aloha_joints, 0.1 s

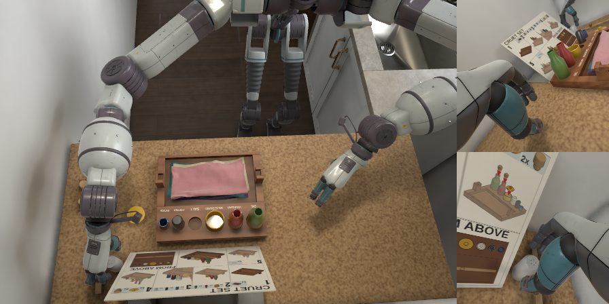R joints 91 55 -48 66 53 -67 25, 907 -608 90, 2 1 -100, 94 -33 1, 63, tips 21 16 153, 30 99 154, 6 100 154. L joints 133 50 -113 121 49 -33 57, 710 40 132, 23 -19 -95, -72 62 -30, 40, tips 21 -28 153, 30 -88 155, 6 -88 154. Torso joints 436. Base. Camera 1051 -296 1214, -41 4 -91, 2 100 3
[2.327, 0.870, -1.972, 2.108, 0.847, -0.574, 0.989, 0.33, 0.021, -0.028, 0.153, 0.030, -0.088, 0.155, 0.006, -0.088, 0.154, 1.597, 0.954, -0.829, 1.157, 0.932, -1.174, 0.429, 0.53, 0.021, 0.016, 0.153, 0.030, 0.099, 0.154, 0.006, 0.100, 0.154, 0.436, 0.000, 0.000, 0.000]

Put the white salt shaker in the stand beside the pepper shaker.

[2.328, 0.870, -1.972, 2.108, 0.847, -0.574, 0.989, 0.33, 0.021, -0.028, 0.153, 0.030, -0.087, 0.155, 0.006, -0.088, 0.154, 1.578, 0.950, -0.828, 1.151, 0.927, -1.153, 0.431, 0.54, 0.021, 0.016, 0.153, 0.030, 0.100, 0.154, 0.006, 0.100, 0.154, 0.436, 0.000, 0.000, 0.000]
